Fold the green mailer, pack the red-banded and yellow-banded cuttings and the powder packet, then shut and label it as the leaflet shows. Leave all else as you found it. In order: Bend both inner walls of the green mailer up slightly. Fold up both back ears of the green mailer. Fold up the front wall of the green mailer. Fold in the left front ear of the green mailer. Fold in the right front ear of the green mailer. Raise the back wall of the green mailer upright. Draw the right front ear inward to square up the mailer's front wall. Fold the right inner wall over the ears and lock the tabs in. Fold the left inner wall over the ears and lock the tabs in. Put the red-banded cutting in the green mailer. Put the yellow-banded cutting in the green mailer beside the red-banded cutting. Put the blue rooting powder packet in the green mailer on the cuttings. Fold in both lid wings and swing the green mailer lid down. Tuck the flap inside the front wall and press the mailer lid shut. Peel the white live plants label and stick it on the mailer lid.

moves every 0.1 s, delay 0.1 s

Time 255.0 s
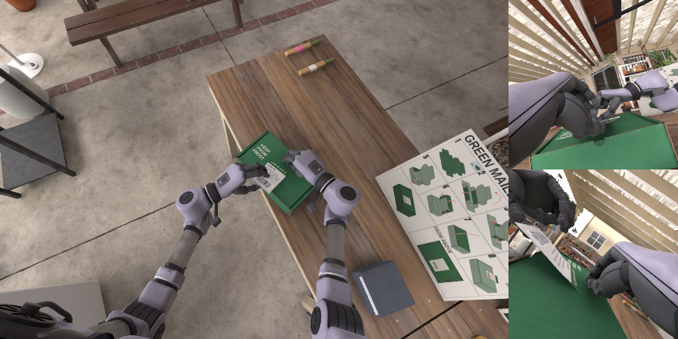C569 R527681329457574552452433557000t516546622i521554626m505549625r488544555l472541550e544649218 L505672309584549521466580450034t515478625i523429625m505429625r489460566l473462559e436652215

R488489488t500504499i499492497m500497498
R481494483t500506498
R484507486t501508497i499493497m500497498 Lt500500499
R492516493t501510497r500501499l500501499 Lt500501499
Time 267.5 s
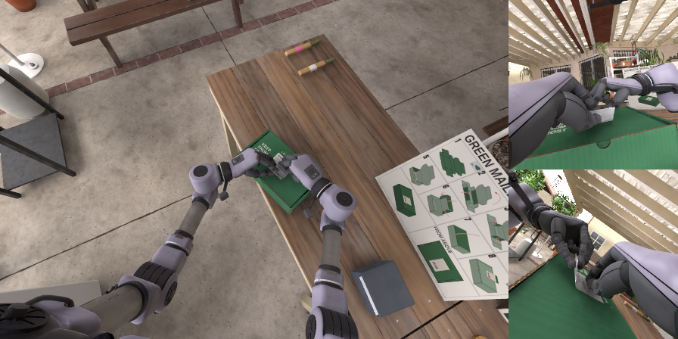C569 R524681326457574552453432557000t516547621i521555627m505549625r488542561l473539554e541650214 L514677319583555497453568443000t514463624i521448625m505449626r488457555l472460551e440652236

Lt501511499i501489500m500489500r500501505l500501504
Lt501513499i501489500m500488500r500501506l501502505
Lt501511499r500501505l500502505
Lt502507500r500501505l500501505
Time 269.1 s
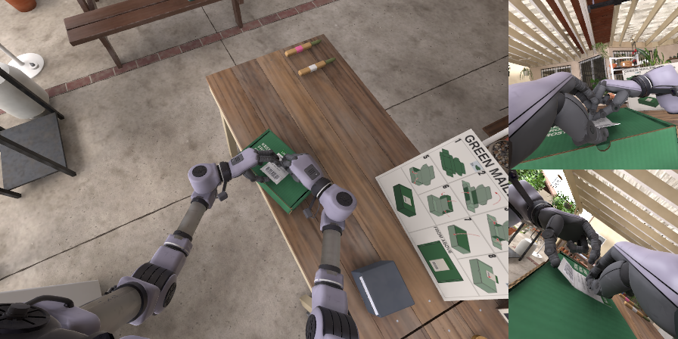C569 R524681326457574552453432557000t516547622i521555627m505549625r488542561l473539554e541650214 L514676319584555497453568444049t517490624i523426625m505426625r489460566l473463559e440652236

Lt499497501
Lt498496500
Lt498496500
Lt498496500
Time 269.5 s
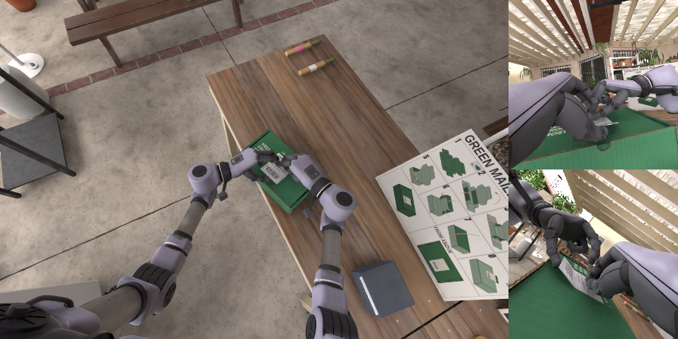C569 R524681326457574552453432557000t516547622i521555627m505549625r488542561l473539554e541650214 L514676319583555497453568443046t517487625i523426625m505426625r489460566l473463559e440652236

L498498498t499496500
L496495496t500496500
L494494494
L493494493
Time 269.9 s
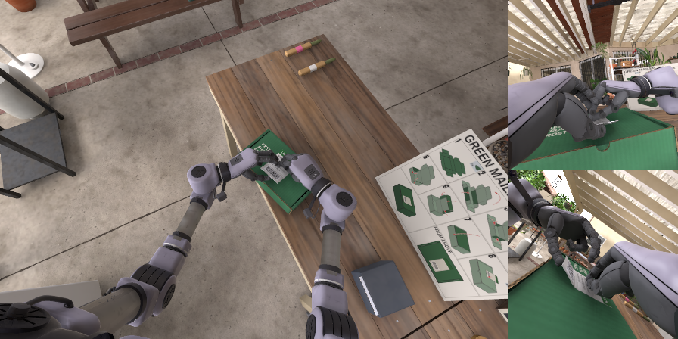C569 R524681326457574552453432557000t516547622i521555627m505549625r488542561l473539554e541650214 L513675318583555497453568443041t515482625i523426625m505426625r489460566l473463559e439652235

L495496495
hold
hold
hold
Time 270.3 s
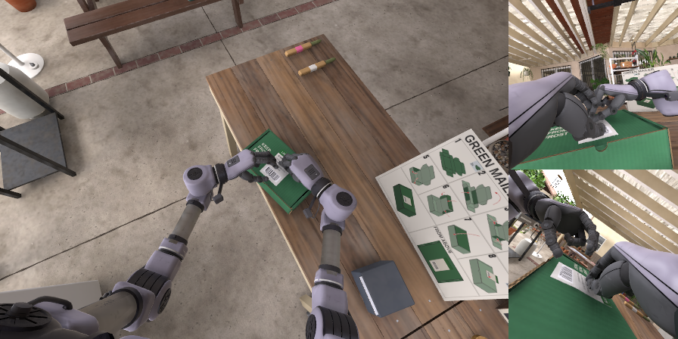C569 R524681326457574552453432557000t516547622i521555627m505549625r488542561l473539554e541650214 L511673316583555497453568443040t515481625i523426625m505426625r489460566l473463559e437653232

R499498498 L486489492
R498490497499499499500 L473478485t500501500i500498500m500498500
R493490495500494500500t500502499m500498498 L465473483t500505500i500495500m500495500
R492496494500489500500t500504498r500500499 L466470488t500501500i500499500m500499500
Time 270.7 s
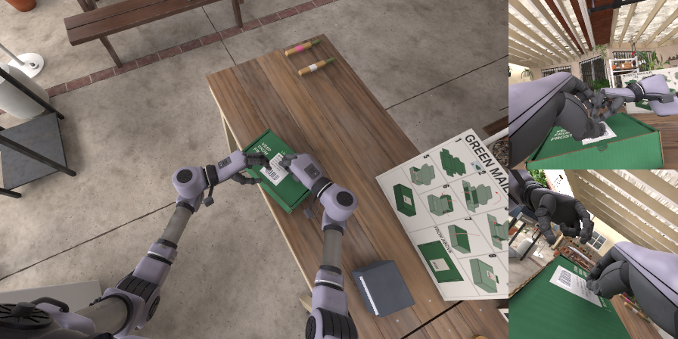C569 R523678325457574551452433557000t516544623i521553626m505548625r488542561l473539554e541650213 L503667312583555497453568443041t515481625i523425625m505425625r489460566l473463559e431653229

R494507496500492500500t500505498i499492497m500498498l500500499 L469468491t500504500i500497500m500497500
R497515497500497500500t501506498m500497498r500500498 L475471493t500506500i501495500m500495500
R498512498t501507498i499491497m500496498r500501498l500500498 L485482496t500509500i501491500m500491500
R500504499t501507498i499490496r500501498l500501498 L495494499t500511500i501489500m500489500
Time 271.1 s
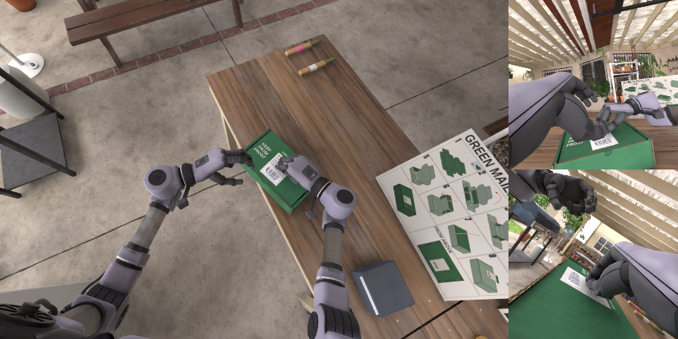C569 R521681323452574547447433551000t515547622i521554626m505549624r488542559l473539553e543650215 L491654309583555497453568443052t515487625i523420625m505420626r489460566l473463559e415650225

R499496499t500501500i499492497m500496499l500500499 Lt500512500i501488500m500488500
R496489497499499500500t500500501r500499501l500500501 Lt500511500i501489500m500489500
R489489490500494500500t500502500m500498499
R482496484500489500500t501504498m500498498
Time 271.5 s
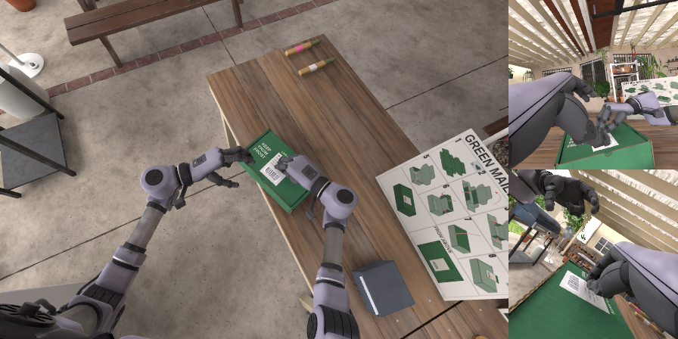C569 R520678322451574546446433551000t515545623i521553626m505548625r488542558l472539553e542650214 L491653308583555497453568443079t515500625i525406626m505406626r489460566l473463559e413649224

R485508487500491500500t501506498i499492497
R494515495t501507498i499491497m500497498r500501499
R499511499t501507498m500496498l500500499
R501505500t501508497i499489496r500501498
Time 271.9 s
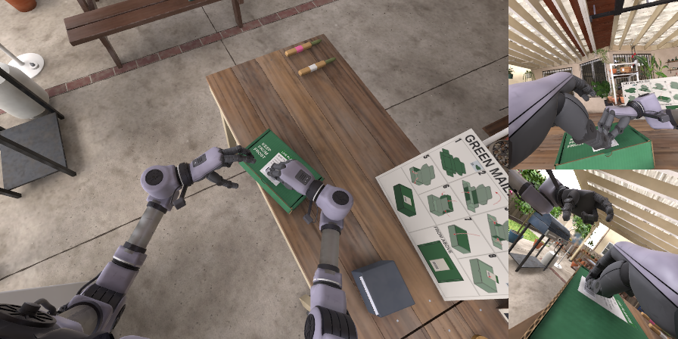C569 R514681317447574541441433545000t516547622i521555627m505549625r488542558l472539553e541650214 L491653308583555497453568443083t515502625i525404625m505404626r489460566l473463559e413649224

R505504505t500503499i499489497m500494498
R510504510t500499500i499491497m500496499r500499500
R513503512r500499502l500500501
R514504512m500495498
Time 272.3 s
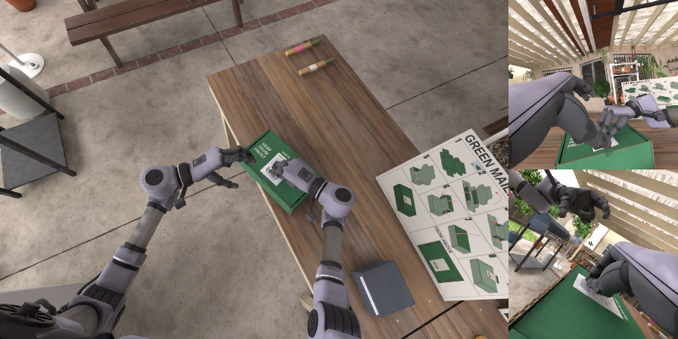C569 R517681320446574541441432544000t516547622i521555627m505549626r488542557l472539552e542649216 L491654308583555497453568443083t515502625i525404625m505404626r489460566l473463559e413649224

R514504512r500500502l500499502
R514504512
R509505507
R504505502
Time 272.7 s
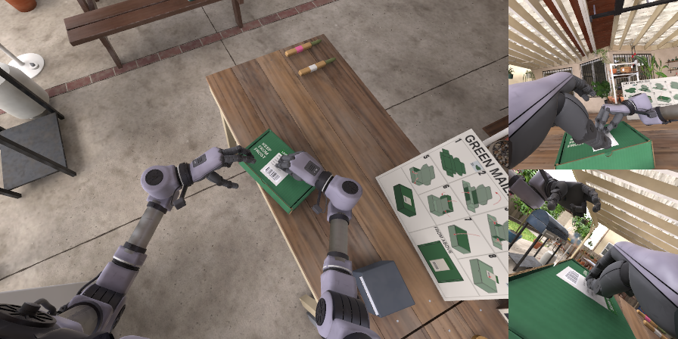C569 R522681325446574541441432544000t516547622i521555627m505549626r488542560l473538554e547647222 L491654308583555497453568443083t515502625i525404625m505404626r489460566l473463559e413649224

hold
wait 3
L501500500
hold
L501500500
